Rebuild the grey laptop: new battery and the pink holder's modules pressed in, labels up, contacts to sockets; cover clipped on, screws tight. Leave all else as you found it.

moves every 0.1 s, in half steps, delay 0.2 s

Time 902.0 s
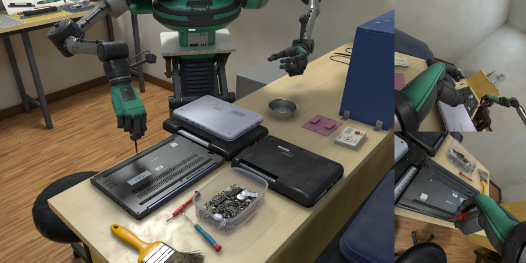C531 R454624454485598510553516417010t515533624i523558625m506556625r490543556l478542551e393580533 L558594509410500456456500590042t515482624i523425626m506425625r490460566l479461560e615562624

R498504499500534500500t501516495i499491497m500496498
R498506499500548500500
R497504500500560500500
R497504500500574500500
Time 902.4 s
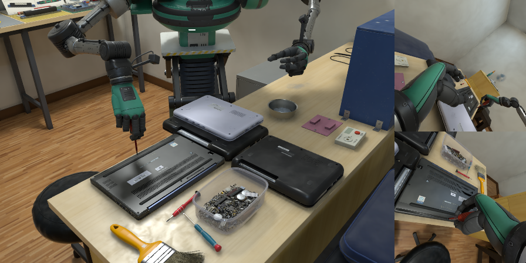C531 R454624454487598511542516411010t515533624i523558625m506556625r490543556l478542551e394581533 L558594509410500456456500590042t515482624i523425626m506425625r490460566l479461560e615562624

R497504500501582498500
R497504500501582498500
R497504500502574501500
R497504500502562501500
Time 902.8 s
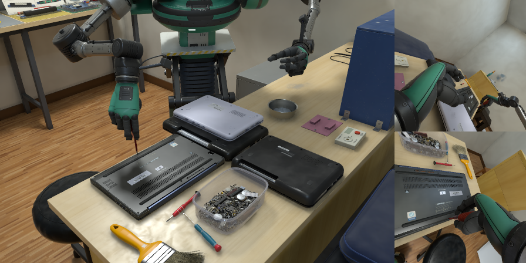C531 R454624454494599516493516401010t515533624i524558625m506556625r490543556l478542551e398584531 L558594509410500456456500590042t515482624i523425626m506425625r490460566l479461560e615562624

R497504500500542500500
R500504500500520500500
R500504500
hold
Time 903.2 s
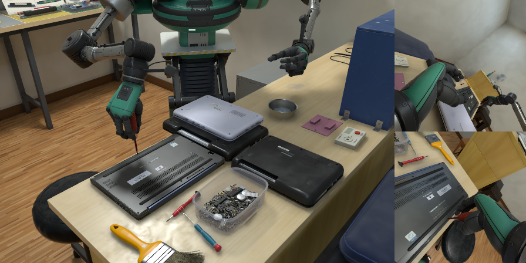C531 R454624454502598517452516414010t515533624i524558625m506556625r490543556l478542551e405588527 L558595509410500456456500590042t515482624i523425626m506425625r490460566l479461560e615562624

hold
R500496500
R500488500500492500500
R503488500500454500500
R502494501500414500500
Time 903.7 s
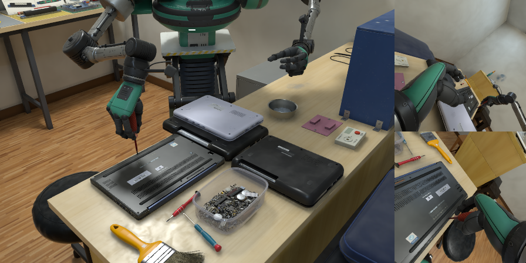C531 R454624454502598518451516415010t515533624i524558625m506556625r490543556l478542551e406588527 L558595509410500456456500590042t515482624i523425626m506425625r490460566l479461560e615562624

R503498503500392500500
R503498503498386499500
R503498503500384497500
R503498503500386497500
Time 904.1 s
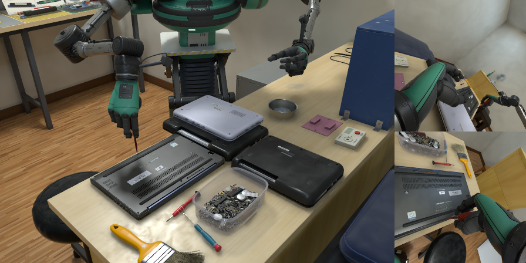C531 R454623454491598516509517402010t515533624i524558625m506556625r490543556l478542551e398584531 L558594509410500456456500590042t515482624i523425626m506425625r490460566l479461560e615562624

R503498503500386497500
R503498503500386497500
R502498501500386497500
R502498501501386498500
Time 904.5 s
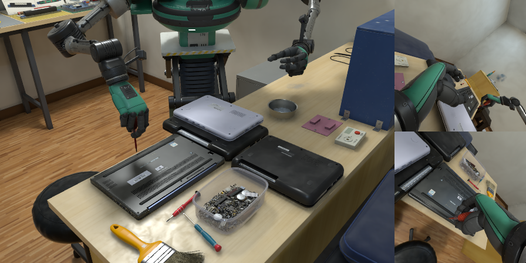C531 R454623455482598506579517441010t515533624i524558625m506556625r490543556l478542551e394580532 L558594509410500456456500590042t515482624i523425626m506425625r490460566l479461560e615562624

R500498503501386498500t502516495
R500498503501386498500
R499498502503386500500
R499498502502386501500
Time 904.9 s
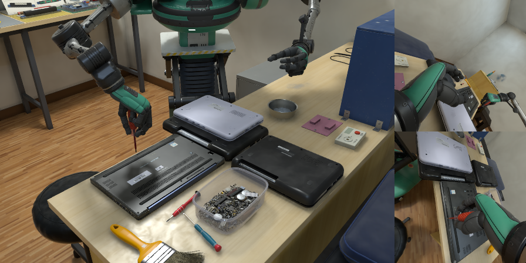C531 R454623455485599492597516518010t515533624i524558625m506556625r490543556l478542551e400579525 L558595508410500456456500590042t515482624i523425626m506425625r490460566l479461560e615562624

R499500502502386501500e555474452
R499500502502394501500e542462457
R499498502502432501500
R499498502500474503500
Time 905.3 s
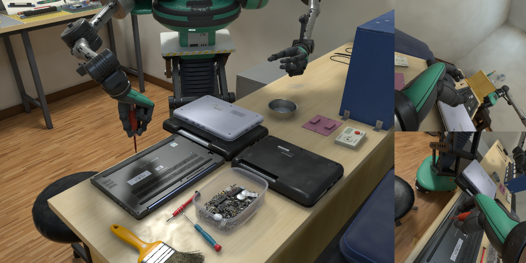C531 R455623455496599484553515584010t515533624i524558625m506556625r490543556l478542551e411575515 L558595508410500456456500590042t515482624i523425626m506425625r490460566l479461560e615562624

hold
hold
R500504500
R501508498
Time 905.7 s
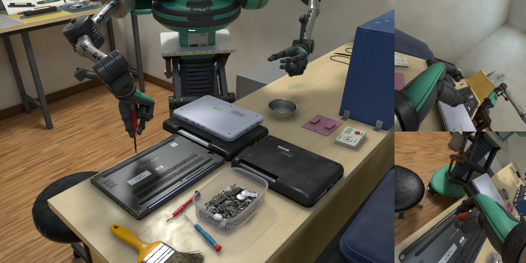C531 R455623455498599484534516593010t515533624i524558625m506556625r490543556l478542551e414572512 L558594509410500456456500590042t515482624i523425626m506425625r490460566l479461560e615562624

hold
hold
hold
R502500501
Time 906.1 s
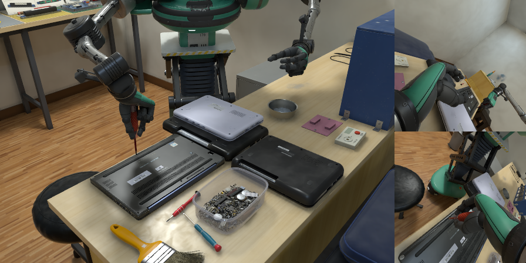C531 R455624455498599484535516592010t515533624i524558625m506556625r490543556l478542551e415572511 L558595508410500456456500590042t515482624i523425626m506425625r490460566l479461560e615562624

hold
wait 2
R500502500500508500500
R500502500500522500500
R501504498500536500500
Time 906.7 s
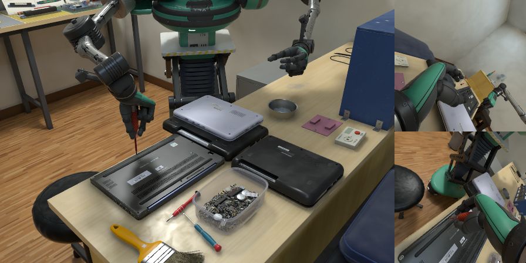C531 R455624455498599484535516592010t515533624i524558625m506556625r490543556l478542551e415572511 L558595508410500456456500590042t515482624i523425626m506425625r490460566l479461560e615562624

R501504498501550498500
R501504498500566500500
R500504497500582500500
R498504499498588499500
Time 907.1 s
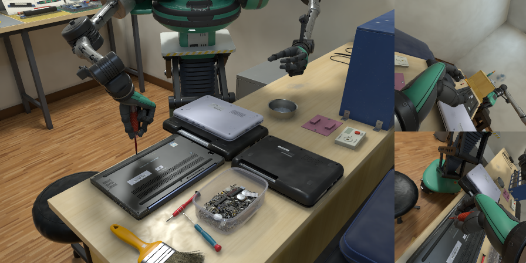C531 R455624455494599485556516581010t515533624i524558625m506556625r490543556l478542551e412574513 L558594509410500456456500590042t515482624i523425626m506425625r490460566l479461560e615562624

R498504499500588497500
R497504500501580498500
R499506502500566500500
R500506500500544500500
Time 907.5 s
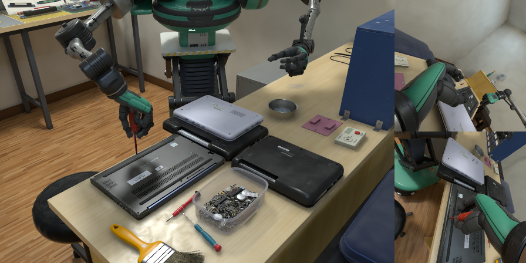C531 R455624454486599490592516535010t515533624i524558625m506556625r490543556l478542551e404577520 L558595509410500456456500590042t515482624i523425626m506425625r490460566l479461560e615562624

hold
hold
hold
R499504502500508500500
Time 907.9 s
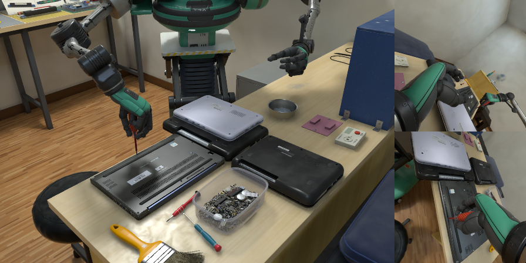C531 R455624454484599495599516503010t515533624i524558625m506556625r490543556l478542551e399578525 L558594509410500456456500590042t515482624i523425626m506425625r490460566l479461560e615562624

R497506500500522500500
R498506499500538500500
R500506497501552498500
R497504497501568498500t503516495i498490496
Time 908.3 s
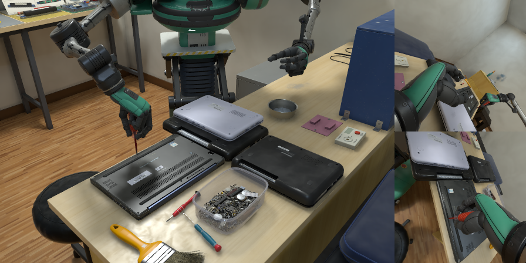C531 R455624454484599496599516496010t515533624i524558625m506556625r490543556l478542551e398578526 L558595509410500456456500590042t515482624i523425626m506425625r490460566l479461560e615562624

R497506497502580501500
R497506497502586501500
R498506499500586500500
R498504499500578500500
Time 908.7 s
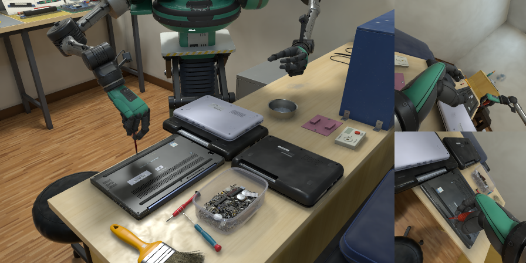C531 R454624454484599504586516452009t516533624i524558625m506556625r490543556l478542551e394578530 L558594509410500456456500590042t515482624i523425626m506425625r490460566l479461560e615562624

R498504499500566500500
R500504500500544500500
R500504500500520500500
R500504500500506500500
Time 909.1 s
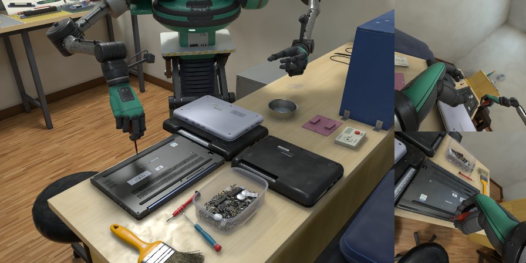C531 R454624454488599512547516413009t516532624i524558625m506555625r490543556l478542551e393579532 L558594509410500456456500590042t515482624i523425626m506425625r490460566l479461560e615562624

hold
hold
R499506502500508500500
R499506502500522500500
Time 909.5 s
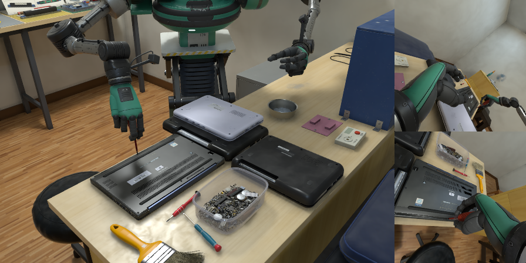C531 R454624454490599513539516409009t516532624i524558625m506556625r490543556l478542551e393580532 L558594509410500456456500590042t515482624i523425626m506425625r490460566l479461560e615562624

R496504502500536500500
R496504502500550500500
R496506502502566501500
R496506502502580501500
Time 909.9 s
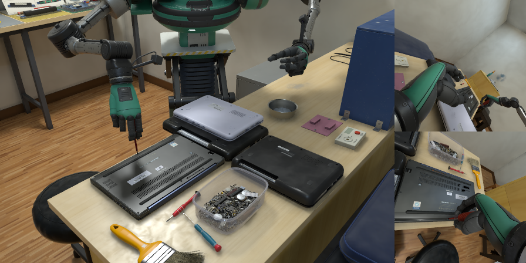C531 R454624454492599514526516405009t516532624i524558625m506556625r490543556l478542551e394581532 L558594509410500456456500590042t515482624i523425626m506425625r490460566l479461560e615562624

R495506503500588500500
R495504503500590500500
R497504503502580501500
R497504503502564501500
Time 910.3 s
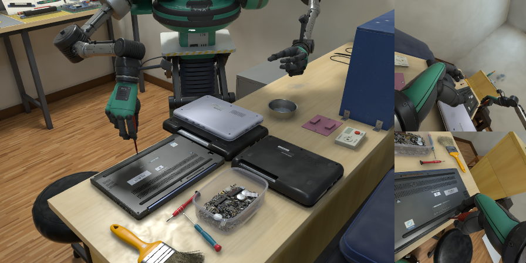C531 R453624454501599516473516405009t516532624i524558625m506555625r490543556l478542551e399585530 L558594509410500456456500590042t515482624i523425626m506425625r490460566l479461560e615562624

R499504502502544501500
hold
hold
hold
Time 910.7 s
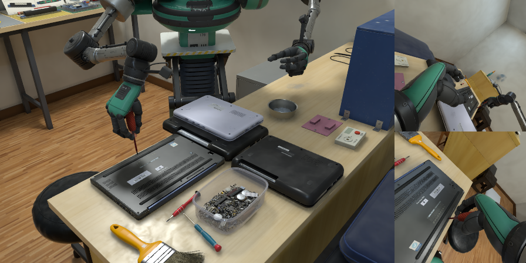C531 R453624455509599514433516428009t516532624i524558625m506555625r490543556l478542551e407589526 L558594509410500456456500590042t515482624i523425626m506425625r490460566l479461560e615562624

R499496502
R500490500500494500500
R501490498500458500500
R504494498500416500500
R503498500499396502500e442468528
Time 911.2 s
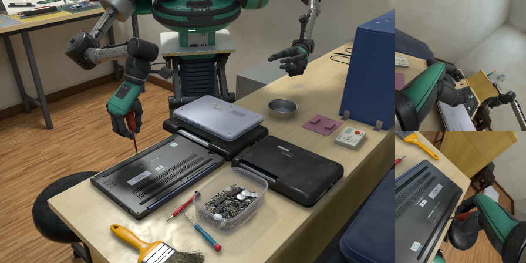C531 R453624455509599515432517428009t516533624i524558625m506556625r490543556l478542551e407589526 L558595508410500456456500590042t515482624i523425626m506425625r490460566l479461560e615562624

R503498500500392500500
R506498499500390500500
R506500499498390499500
R504500501500390497500
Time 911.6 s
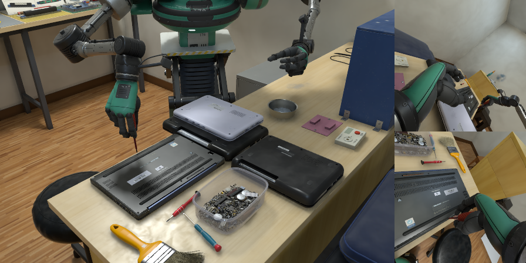C531 R453623455497598517492517402009t516533624i524558625m506556625r490543556l478542551e397583531 L558594509410500456456500590042t515482624i523425626m506425625r490460566l479461560e615562624

R504498501500392497500
R504496501498392499500
R504498501498390499500
R503500503501390498500
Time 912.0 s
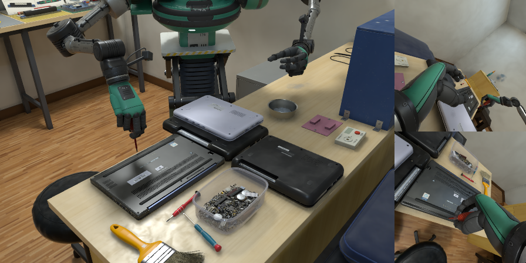C531 R454623454486598511564518425009t516533624i524558625m506556625r490543556l478542551e393579532 L558594509410500456456500590042t515482624i523425626m506425625r490460566l479461560e615562624

R505500504501392498500
R503498503500392500500
R502498504500392500500
R502498504502392501500
